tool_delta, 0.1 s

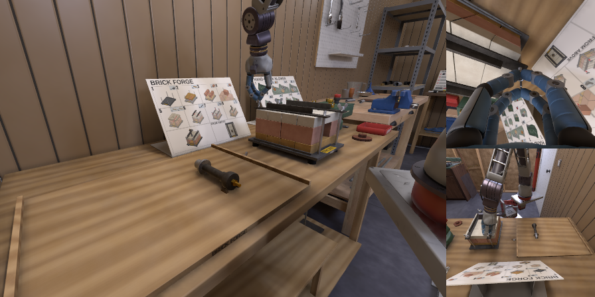R 138 73 821, 11 94 33, -94 -1 34, 0, tips 18 -6 146, 18 7 146, -18 4 145, -18 -5 145. Base. Camera 1096, 0 34 94, 100 1 0

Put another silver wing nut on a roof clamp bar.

R501500504499500495500t500526483i500462473m500467476r500534476 B500500500
